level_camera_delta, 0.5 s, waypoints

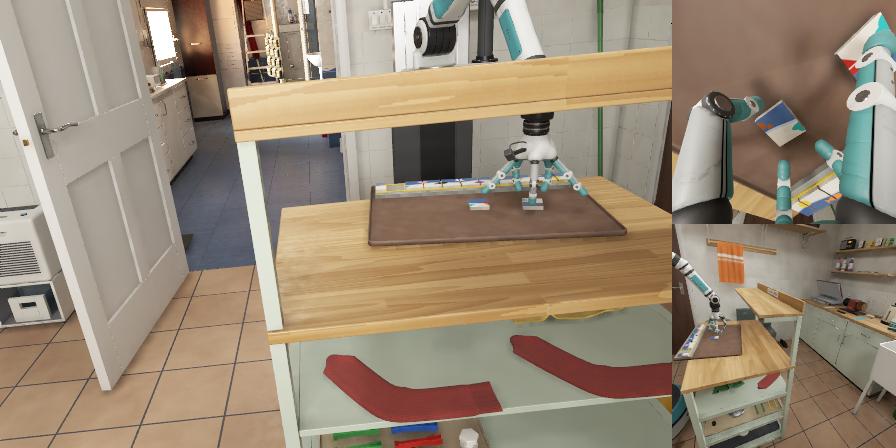R 453 454 1212, 0 100 1, 31 -1 95, 86, tips 0 -51 147, 111 -36 131, 29 41 147, -30 42 147, -112 -37 129. Base. Camera 496, -3 38 92, 100 9 0

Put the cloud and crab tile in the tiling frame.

R504502500500497500499t500500500i502499498m500500500r501499500l500500500 B500500500
